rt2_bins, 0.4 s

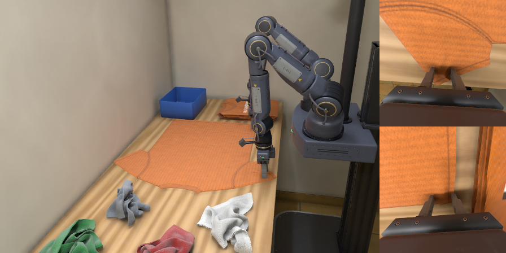R 374 -242 15, 0 -1 -100, -1 -100 1, 43. L 281 235 15, -8 0 -100, -1 -100 0, 40. Base. Camera 230 1500 809, 26 -87 -41, -96 -26 -5

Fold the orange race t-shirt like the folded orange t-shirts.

0 128 132 128 129 129 128 189 128 127 128 128 129 128 189 128 128 128
